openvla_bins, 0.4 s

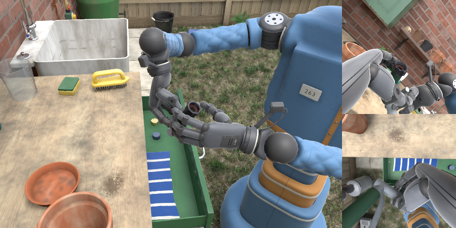R 19 17 764, 68 73 -9, -54 58 61, 17, tips 17 28 123, 25 61 125, 6 61 124, -14 43 57. L 48 -7 671, -62 -51 59, 77 -28 57, 78, tips 16 1 123, 28 -94 124, 6 -94 124, -17 -94 121. Camera 853, 2 -77 -64

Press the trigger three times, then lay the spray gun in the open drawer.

126 128 139 136 122 136 6 128 128 128 128 128 128 128 128 128 128 128 128 168 161 82 128 128 128 208 128 128 128 128 128 128 128 128 128 128 128 128
